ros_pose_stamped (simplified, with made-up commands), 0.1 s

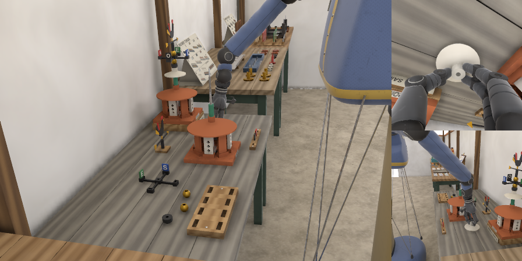R 620 -585 46, 21 6 -97, -26 97 1, 20, tips 0 -21 176, 15 21 178, -15 21 178. Base. Camera 326 1248 784, 19 -91 -38, -98 -18 -6
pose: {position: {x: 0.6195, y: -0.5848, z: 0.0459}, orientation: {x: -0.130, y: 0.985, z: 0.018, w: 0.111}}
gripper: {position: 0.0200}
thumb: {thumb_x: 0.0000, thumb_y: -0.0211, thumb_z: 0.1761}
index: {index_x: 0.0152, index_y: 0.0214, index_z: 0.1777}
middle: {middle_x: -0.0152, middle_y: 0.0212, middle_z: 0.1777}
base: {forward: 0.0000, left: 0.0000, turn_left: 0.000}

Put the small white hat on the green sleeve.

pose: {position: {x: 0.6191, y: -0.5804, z: 0.0778}, orientation: {x: -0.104, y: 0.988, z: 0.012, w: 0.109}}
gripper: {position: 0.0054}
thumb: {thumb_x: 0.0000, thumb_y: -0.0077, thumb_z: 0.1712}
index: {index_x: 0.0152, index_y: 0.0108, index_z: 0.1744}
middle: {middle_x: -0.0152, middle_y: 0.0111, middle_z: 0.1745}
